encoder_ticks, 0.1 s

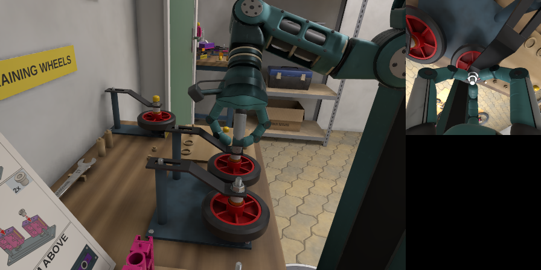R joints 45 -2 109 42 -109 94, 323 -146 83, 0 0 -100, -58 -81 0, 24, tips 0 -20 137, 17 10 137, -18 10 136. Torso joints 835. Base. Camera 615 217 329, -46 -78 -43, -87 49 4
2562,2030,3286,2528,809,3120,24,0,-20,137,17,10,137,-18,10,136,835,0,0,2048

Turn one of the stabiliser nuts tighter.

2562,2031,3285,2527,810,3121,20,0,-17,137,14,8,137,-16,9,136,835,0,0,2048
